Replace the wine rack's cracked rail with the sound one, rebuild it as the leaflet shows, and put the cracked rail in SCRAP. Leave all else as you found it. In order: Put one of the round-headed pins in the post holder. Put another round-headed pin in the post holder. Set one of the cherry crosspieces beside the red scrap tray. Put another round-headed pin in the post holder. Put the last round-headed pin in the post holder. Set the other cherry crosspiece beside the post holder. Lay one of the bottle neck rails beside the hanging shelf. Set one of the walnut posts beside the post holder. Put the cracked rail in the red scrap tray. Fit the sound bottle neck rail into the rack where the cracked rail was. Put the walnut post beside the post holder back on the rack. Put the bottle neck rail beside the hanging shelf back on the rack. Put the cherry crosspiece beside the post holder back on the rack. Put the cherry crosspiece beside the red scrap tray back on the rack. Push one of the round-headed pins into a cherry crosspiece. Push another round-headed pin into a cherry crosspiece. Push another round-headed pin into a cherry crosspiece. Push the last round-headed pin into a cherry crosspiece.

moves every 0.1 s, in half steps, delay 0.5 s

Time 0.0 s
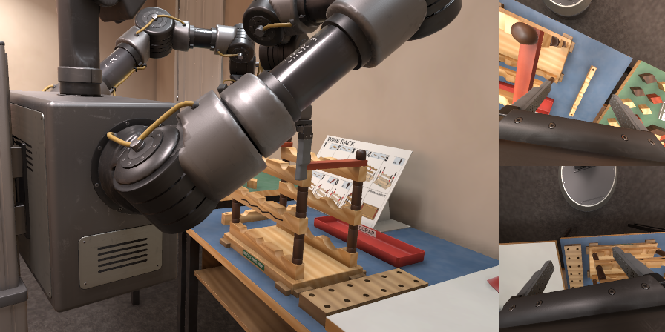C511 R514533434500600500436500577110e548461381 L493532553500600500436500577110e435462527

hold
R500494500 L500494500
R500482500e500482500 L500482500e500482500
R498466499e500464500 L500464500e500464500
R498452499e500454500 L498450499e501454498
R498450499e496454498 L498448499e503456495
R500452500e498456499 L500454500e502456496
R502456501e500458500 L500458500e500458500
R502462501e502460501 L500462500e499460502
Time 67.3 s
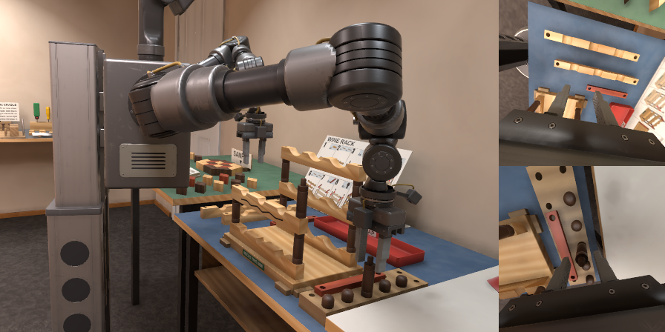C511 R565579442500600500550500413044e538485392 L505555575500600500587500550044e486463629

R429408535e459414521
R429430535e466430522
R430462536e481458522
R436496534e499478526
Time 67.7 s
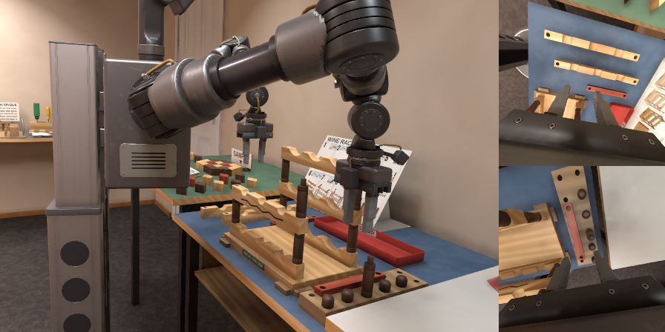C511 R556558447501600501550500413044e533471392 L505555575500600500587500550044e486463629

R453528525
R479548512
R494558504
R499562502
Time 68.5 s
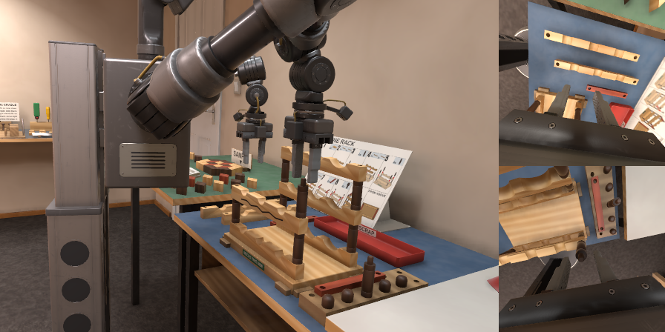C511 R531543460501600500550500413044e528452401 L505555575500600500587500550044e486463629

R500504500500500500460
R500500500500500500466
hold
hold
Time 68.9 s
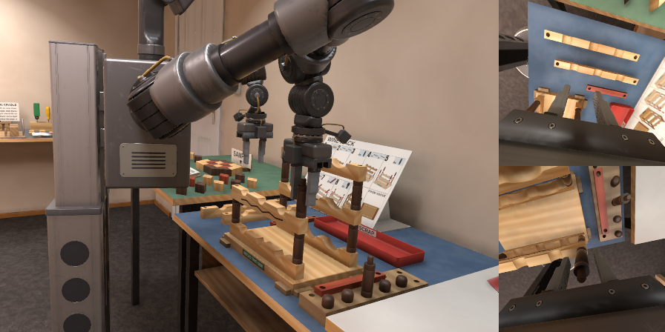C511 R531555460500600500550500413044e534460403 L505555575500600500587500550044e486463629

hold
hold
hold
hold
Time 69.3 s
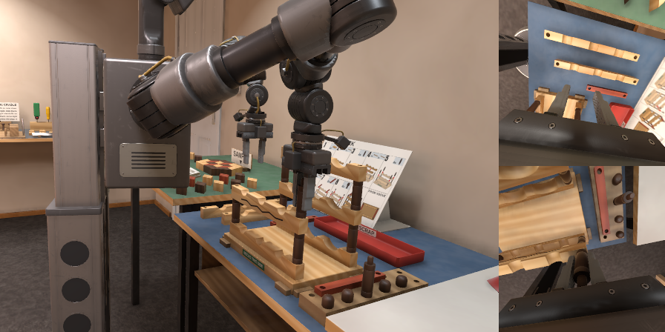C511 R531557460500600500550500413022e535462404 L505555575500600500587500550044e486463629

R500486500 L499498479
R500470500 L497498454
R498456499 L495496421
R499446497 L493494395
R501442498 L491494381
R504444497500500500500 L492494379e556478385
R515458487 L491494381e544478382
R530472474 L491494381e536484380
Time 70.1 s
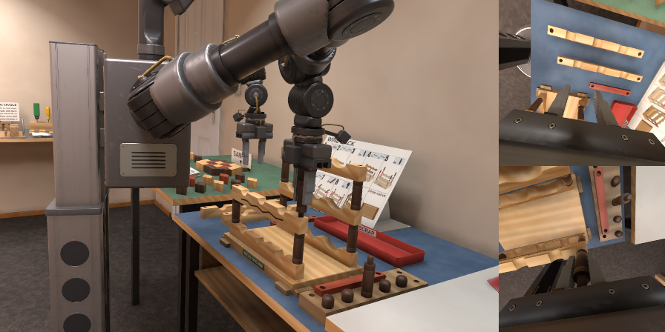C511 R531553460500600500550500413022e534460403 L504554569500600500587500550044e489462625

R553494452 L492494379e529490381
R572514436e489522457 L492498384e519496388
R577524430e486518463 L494512404
R571522434e490520469 L494524431
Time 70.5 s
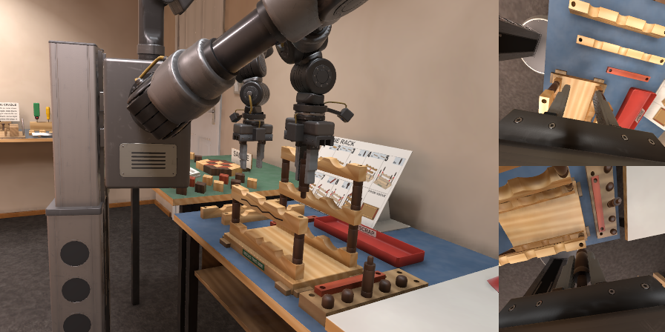C511 R531541459500600500550500413022e528453400 L503553544500600501587500550044e502458603

R553516452 L498524466
R538510471 L500518491
R522506486 L499510502
R510502493 L498504504
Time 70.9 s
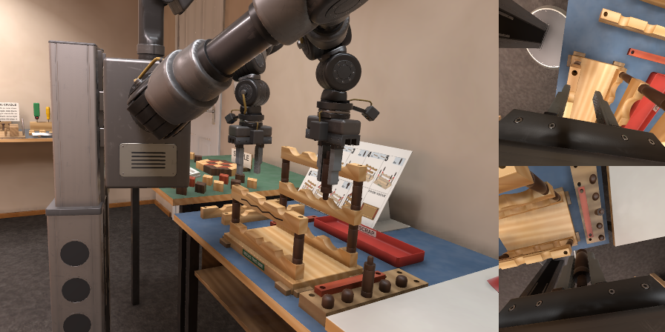C511 R543541448499600501550501413022e525456392 L501553519500600501587500550044e508455576

L499502502
R501500498
hold
hold
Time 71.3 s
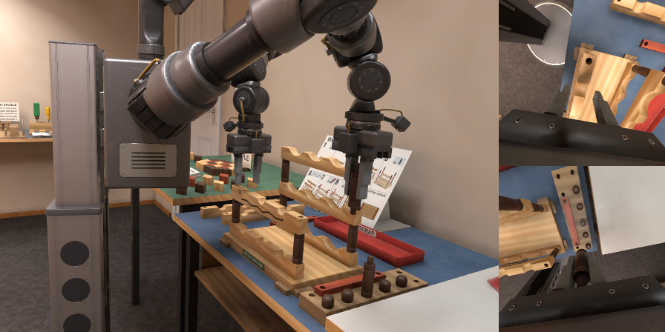C511 R554544439499600500550501413022e523460387 L500557512500600501587500550044e511459566

L500522500
L500544500
L500556500
L500556500
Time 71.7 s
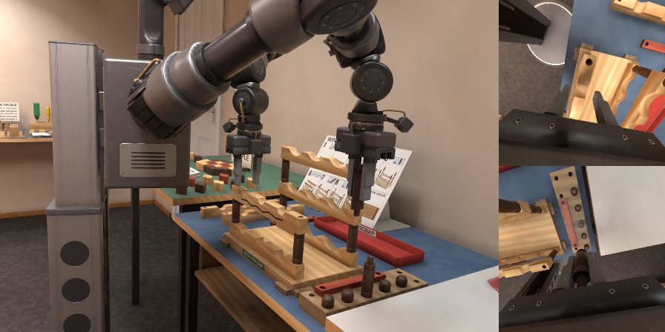C511 R554544438500600500550500413022e524460387 L500558512500600500587500550044e511459566

L500536500
hold
hold
L498498499500500500460
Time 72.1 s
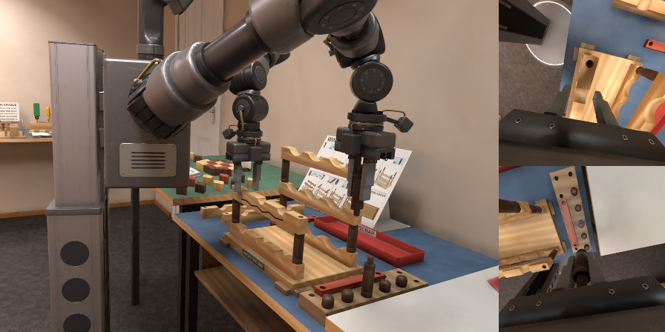C511 R554544438500600500550500413022e524460387 L500564512500600500587500550044e513463565

L500500500500500500460
L500500500500500500460
L499500502500500500466
hold
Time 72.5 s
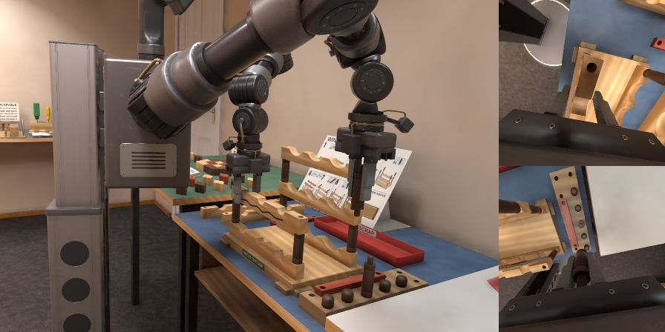C511 R555544438500600500550500413022e524460387 L500570512500600500587500550044e516470563

hold
hold
hold
hold
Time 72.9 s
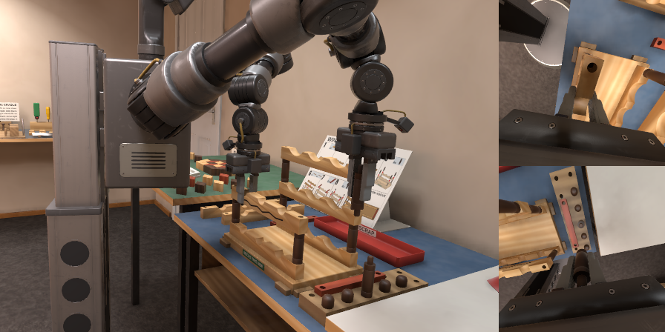C511 R555544438500600500550500413022e524460387 L500570512500600500587500550024e516470563

hold
L500490500
L500478500
L498464499
L502450501498500499500
L521430512e472444536
L542414524
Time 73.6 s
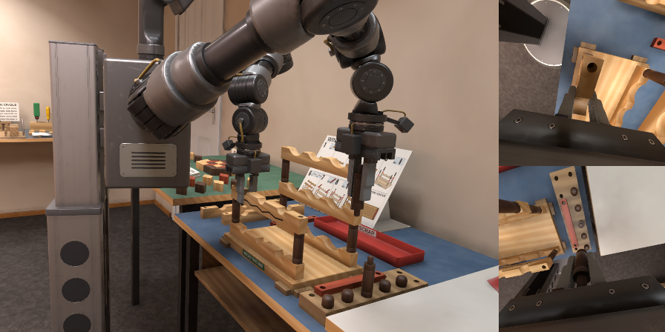C511 R555544438500600500550500413022e524460387 L500570512500600500587500550024e516470563

L560408537
L574410545
L582414547
L584418548
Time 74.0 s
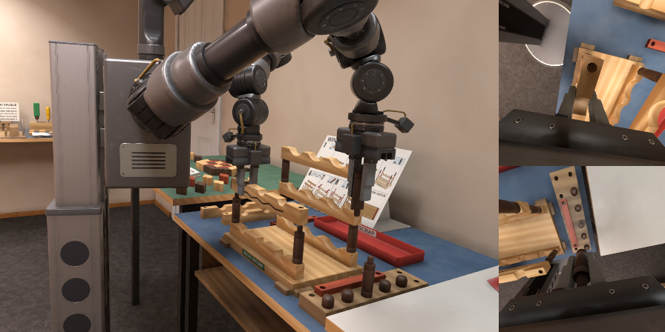C511 R555544438500600500550500413022e524460387 L500563512500600501587500549024e514464565

L588434552e469468523
L596452558e481478513
L595478557e496496505
L586500551
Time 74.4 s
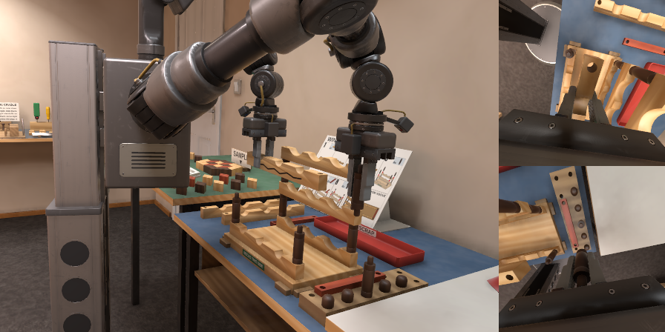C511 R555544438500600500550500413022e524460387 L512544519499600500587501549024e506452577

L566524538
L547544526
L545570526
L555590532
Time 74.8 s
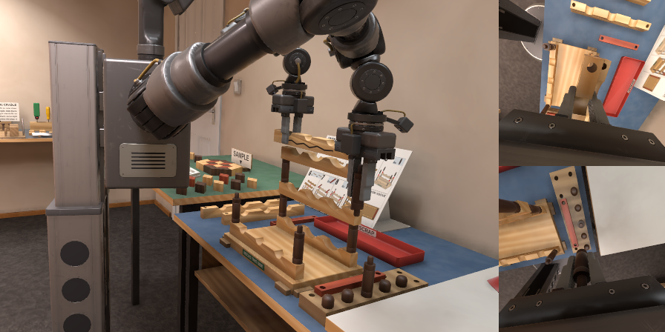C511 R554544438500600500550500413022e524460387 L532530531499600500587501549024e500446583

L560602537
L564606538e540572494
L563604536e536572488
L562602533e535578486
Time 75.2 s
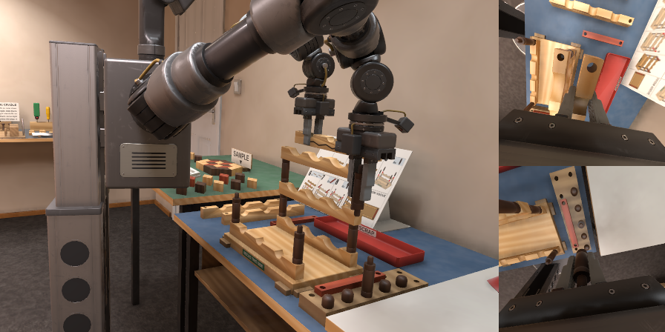C511 R555544438500600500550500413022e524460387 L546534539499600500587501550024e504450583

L561606535
L561606535e533602482
L552608531e527610480
L538600522e518608475
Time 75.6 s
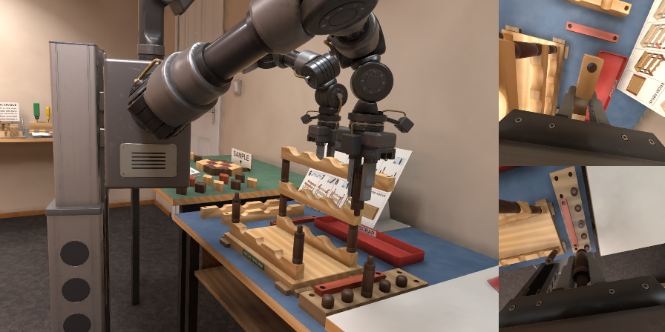C511 R555544438500600500550500413022e524460387 L559555547499600500587501550024e512464583

L519568511e511576485
Re501496503 L505532503e504538495
L501514498
hold
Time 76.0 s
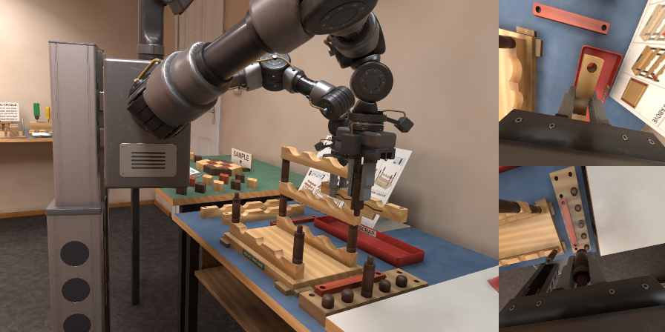C511 R555544438500600500550500413022e524460387 L572576554499600500587501550024e519483579

L501496498
hold
hold
hold
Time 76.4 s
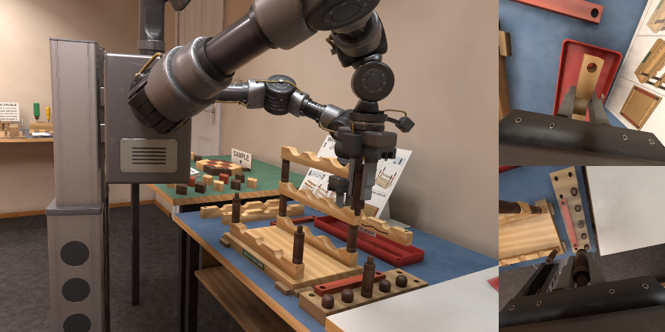C511 R555544438500600500550500413022e524459387 L578591558499600500587500550024e522499575

L500510500
L499522502
L498530499
L498532499
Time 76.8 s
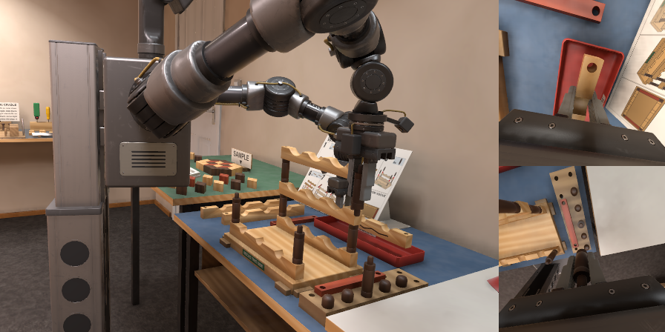C511 R555544438500600500550500413022e524460387 L578592557500600500587500550024e522500576

L500532500
L500528500
L498518499
L500506500501500498520
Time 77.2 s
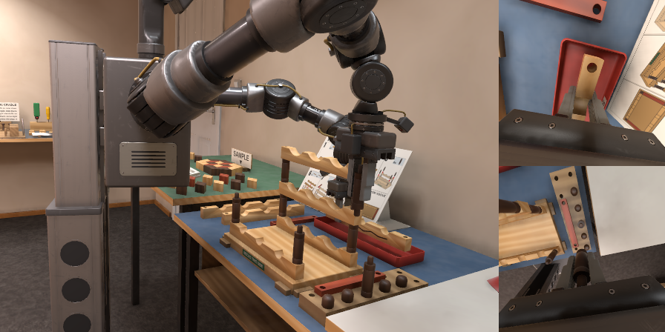C511 R555544438500600500550500413022e524460387 L578596558500600500587500550024e522502575

hold
hold
hold
hold
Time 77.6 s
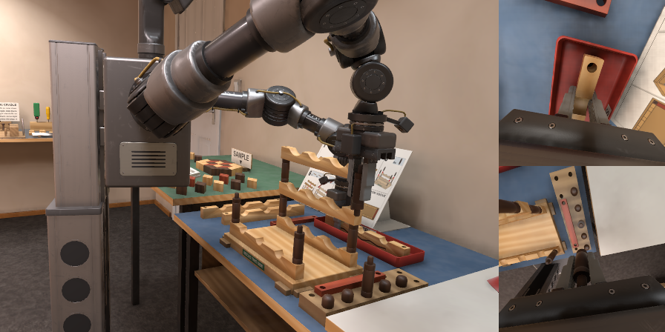C511 R555544438500600500550500413022e524460387 L577602558500600500587500550024e522507574

hold
hold
L500490500
L500480500
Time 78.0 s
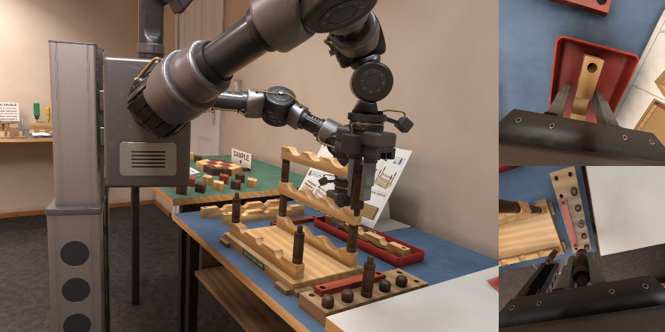C511 R555544438500600500550500413022e524460387 L577602558500600501587499550044e522508574

L500468500
L496458503500502500500
L482456511499516502500
L465458523499530502500
L448474531500544500500
L438490538500554500500e477456578
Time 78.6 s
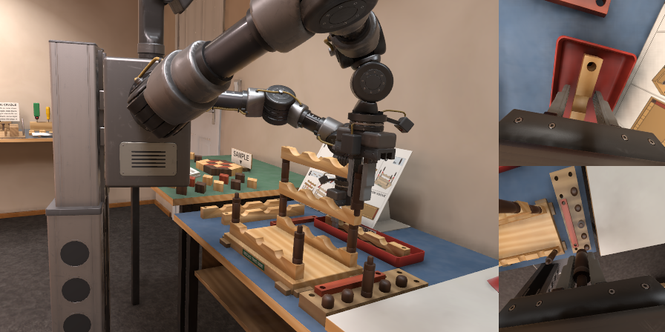C511 R555544438500600500550500413022e524460387 L577601558500600501587499550044e522506575

L436498538499558502500e474458570
L436500538499558502500e473470567
L436500538499556502500e472486571
L438500539500556500500e471492568
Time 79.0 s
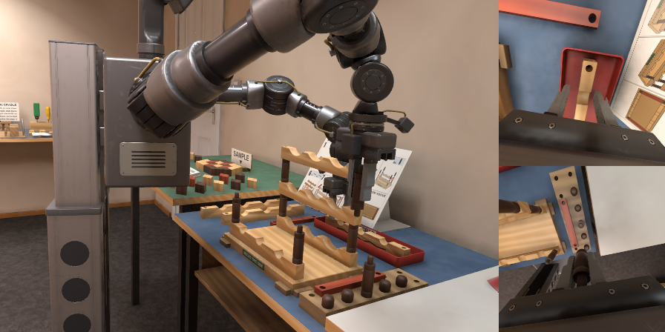C511 R555544438500600500550500413022e524460387 L574592560500600500592500540044e521498582

L437502541500556500500e469482558
L435502540499558502500e468482555
L433502539499558502500e465498561
L436500538500556500500e464502558
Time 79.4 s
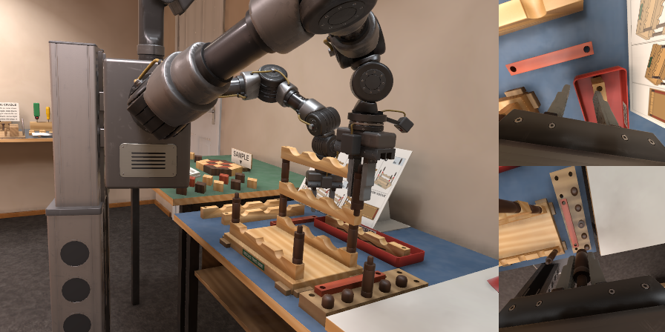C511 R554544438500600500550500413022e523460387 L560591568500600500600500499044e516489598

L435502540500556500500e460504558
L438502538500556500500e461512555
L448502531499548502500
L458502524501538503500
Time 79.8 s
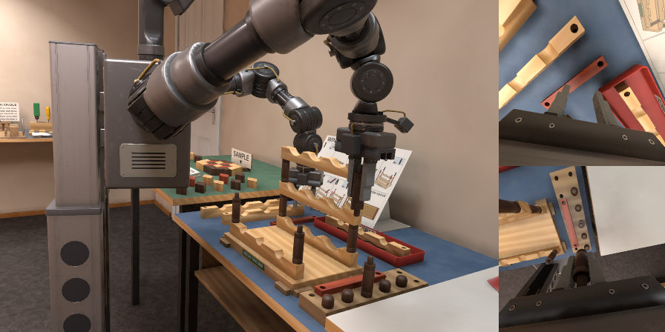C511 R554544438500600500550500413022e524460387 L547591577500600500591500458044e509486612

L475500515502522501500
L488498508500510500500
hold
hold
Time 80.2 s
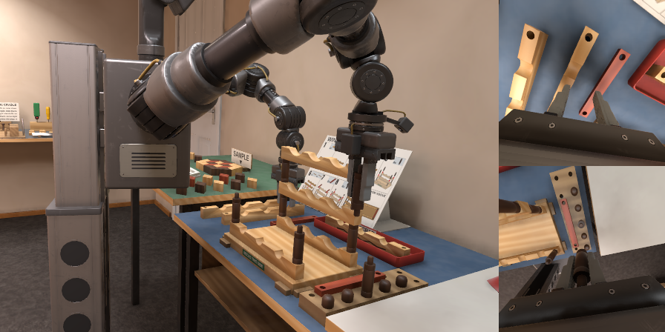C511 R555544438500600500550500413022e523460387 L533591585501600500565499424044e501487625

hold
L500524500500500500500e504528502
L497546501500502500500e504552506
L496556503e505556504
